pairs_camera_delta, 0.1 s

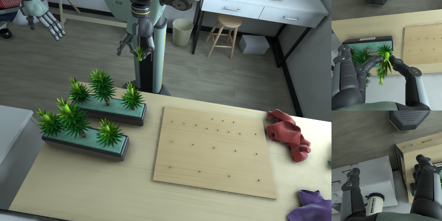R -554 -368 849, -8 55 83, 95 30 -11, 126, tips 0 -75 145, 23 74 147, 0 74 147, -23 74 147. L -99 -218 713, -11 66 74, 95 29 -11, 10, tips 0 13 144, 23 -87 141, 0 -14 146, -23 -78 145. Base. Camera 805, 8 -54 -84

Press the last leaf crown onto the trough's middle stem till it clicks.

R: position x=-1 y=+0 z=+0 rotation rx=-0.1 ry=+0.1 rz=-0.1 thumb thumb_x=+0 thumb_y=+0 thumb_z=+0 index index_x=+0 index_y=+0 index_z=+0 middle middle_x=+0 middle_y=+0 middle_z=+0 ring ring_x=+0 ring_y=+0 ring_z=+0 | L: position x=-59 y=-6 z=-28 rotation rx=+0.3 ry=+0.2 rz=+0.4 grip=-10 thumb thumb_x=+0 thumb_y=-9 thumb_z=-4 index index_x=+0 index_y=+0 index_z=+0 middle middle_x=+0 middle_y=+15 middle_z=-6 ring ring_x=+0 ring_y=+0 ring_z=+0 | base forward=+0 left=+0 turn_left=+0.0
